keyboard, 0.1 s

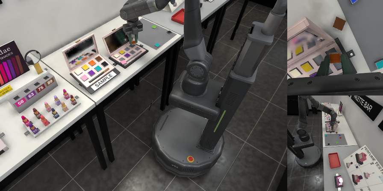R -54 801 1116, 0 100 0, 91 -1 42, 28. Camera 1708, 1 77 64, 100 -1 0

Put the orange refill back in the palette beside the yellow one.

> a7 s6 q4 x2
